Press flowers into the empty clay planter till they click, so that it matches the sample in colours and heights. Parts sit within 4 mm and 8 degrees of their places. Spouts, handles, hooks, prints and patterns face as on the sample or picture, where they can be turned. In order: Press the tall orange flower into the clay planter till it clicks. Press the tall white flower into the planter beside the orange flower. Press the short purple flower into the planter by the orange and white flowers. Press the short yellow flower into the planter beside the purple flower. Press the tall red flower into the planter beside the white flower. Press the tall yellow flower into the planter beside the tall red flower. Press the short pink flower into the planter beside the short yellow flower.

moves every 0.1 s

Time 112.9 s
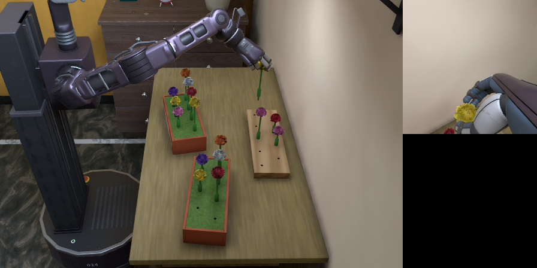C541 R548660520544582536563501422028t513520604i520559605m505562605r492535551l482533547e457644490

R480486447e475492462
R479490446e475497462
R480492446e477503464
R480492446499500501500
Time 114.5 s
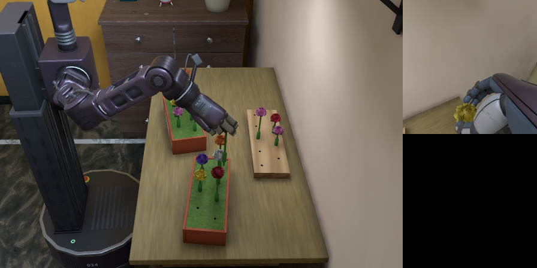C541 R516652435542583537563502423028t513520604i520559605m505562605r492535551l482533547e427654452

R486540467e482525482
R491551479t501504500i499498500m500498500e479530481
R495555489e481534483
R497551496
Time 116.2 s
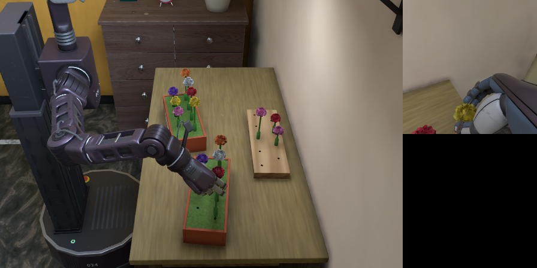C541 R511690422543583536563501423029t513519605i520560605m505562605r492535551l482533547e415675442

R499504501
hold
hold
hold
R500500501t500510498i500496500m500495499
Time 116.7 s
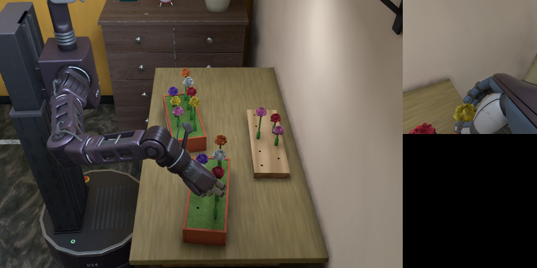C541 R511691422543583536563501423029t513519605i520560605m505562605r492535551l482533547e415675442

R500503501t500517496i499493499m500492498r499500499l500501499
R499505501t501521494i499490498m500490497r499500498l500501498
R499506501t501520494
R499505501t501520494i499490498m500488497r500501498l500501498
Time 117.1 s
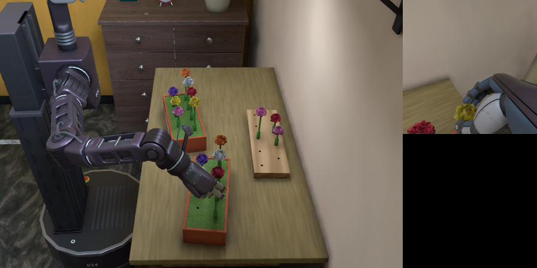C541 R511693422543583536563501423027t513521605i520559605m505562605r491535550l482534545e414676442

R500505501r500501498
R500506501l500501498
R500506501m500489496r500501498
R499507501
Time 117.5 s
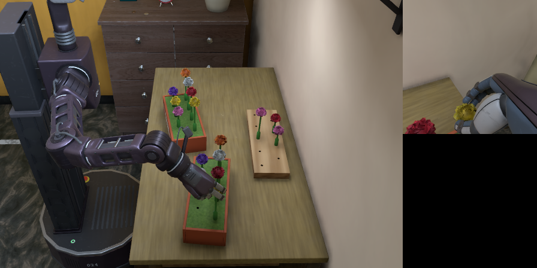C541 R510694422543583536563501423027t514521605i520558606m506561605r491536547l481535543e414677441

R500508500
R500510500
R500511500
R501500500500500501500
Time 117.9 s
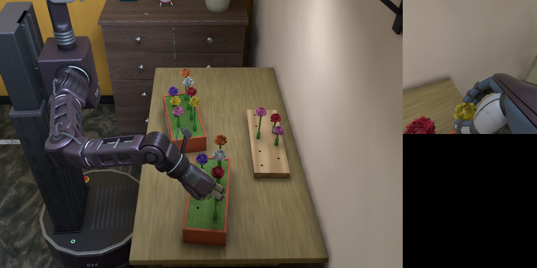C541 R510695422544582536563500423027t515521605i521559606m506561605r491536547l481535543e413677441

hold
hold
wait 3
R500499501
R500497501t501515496i499493498m499492498
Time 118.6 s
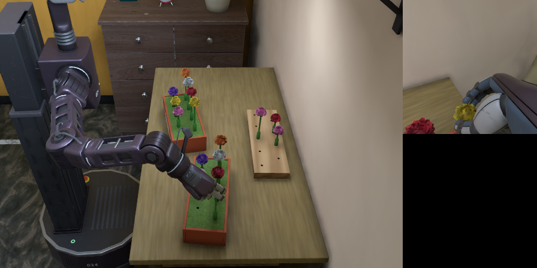C541 R510694422543583537563501423026t514520605i520558606m506561605r491536547l481535543e414677441

Rt500505499i500498499m500497499
R500497502500500500500t500499500i500501500m500501500
Rt500497500i500504500m501503500
Rt500495500i500505500m500505500
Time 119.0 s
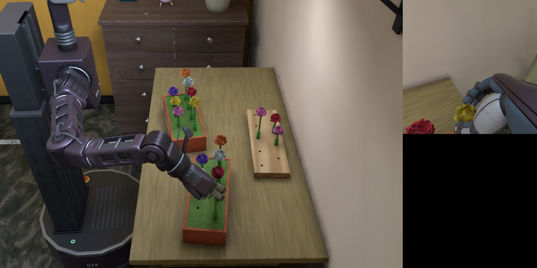C541 R511694422543583537563502423030t514518605i520559605m506563605r491536547l481535543e414677442

Rt500491500i500509500m500509500r500498502l501498502
Rt499493500i500507500m500506500r500499502l500499502
Rt499496500m500501500r500498506l500499504
Ri500501500r500499504l500499503
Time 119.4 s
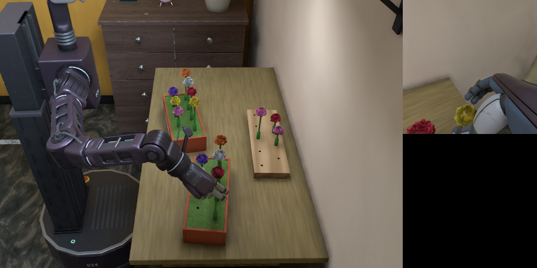C541 R511693422543583537563502423045t513511605i520568605m506570605r492535549l481534545e414677442

Rl501498503
Rr500500502l501499503
R499499501l501500503
R500497501r500500502l500500502
R501488503r500500502l500500501
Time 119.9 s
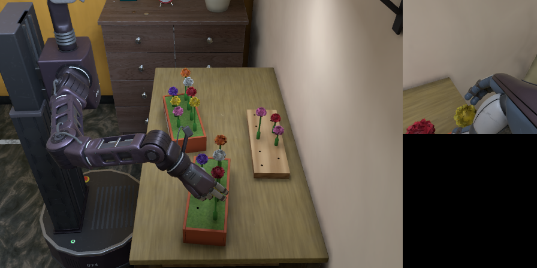C541 R511693422543583537563502423044t513511605i520568605m506568605r492534554l482533550e414677442

R504480508
R513481522500498499500
R523489537501497498500
R529499546501495496500
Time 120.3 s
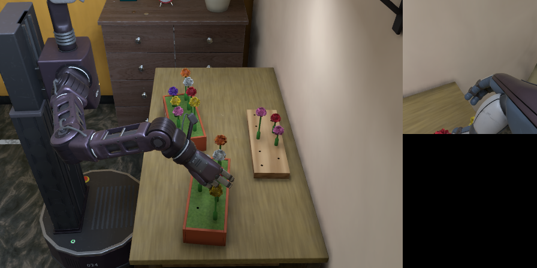C541 R515687429543582538565501424044t513511605i520568605m506568605r492534555l482533550e418673443

R531504549501494495500
R530508549502493495500
R530509549502493495500
R530510549502492494500e521493510
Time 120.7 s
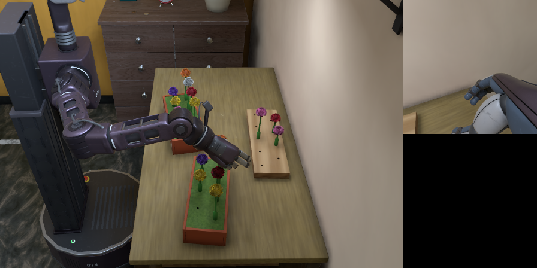C541 R528690448544578543571498430044t513511605i520568605m506568605r492534555l482533550e425671446

R530509549502492494500
R530510549502492493500
R531511548502492493500
R531512548502491494500
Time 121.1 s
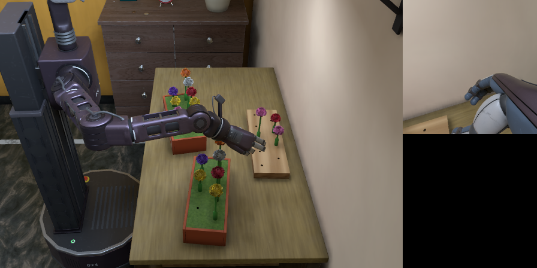C541 R541694468546573550579493438044t513511605i520568605m506568605r492534555l482533550e435669451

R530511548502491494500
R530511548502492494500
R530512548502493494500
R529512547502494495500e531505529
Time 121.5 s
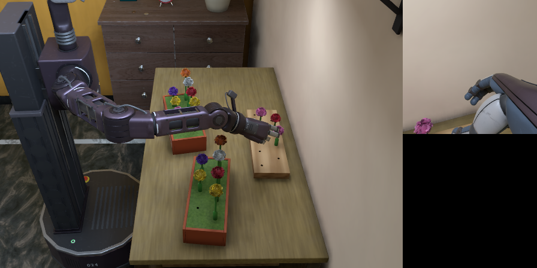C541 R553699487545568558584489448044t513511605i520568605m506568605r492534555l482533550e448671461

R528512546501494495500e529506531
R525512542501496496500
R521513535501497497500
R515512525
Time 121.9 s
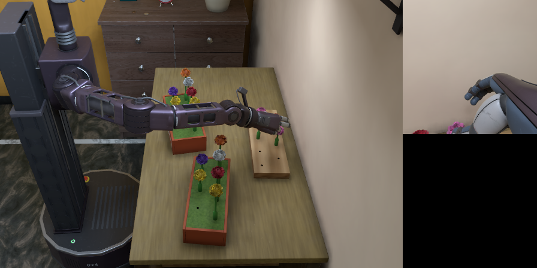C541 R564704504544565562587485453044t513511605i520568605m506568605r492534555l482533550e459674473

R510510517
R504506509
hold
hold
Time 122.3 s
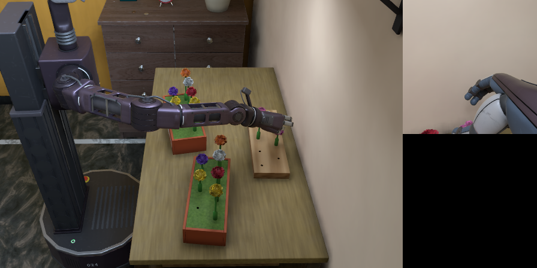C541 R567707508544564562587485453044t513511605i520568605m506568605r492534555l482533550e462676477

hold
R499499501
R499500501
R499508501
R499516500
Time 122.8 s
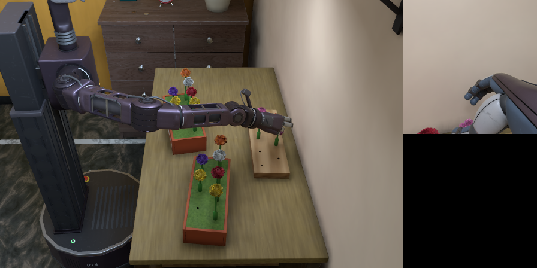C541 R567709508544564562587485453044t513511605i520568605m506568605r492534555l482533550e462676477

R499520500
R499517501t500505500i500495500m500495500
R498511501
R498506501t500505500i500495500
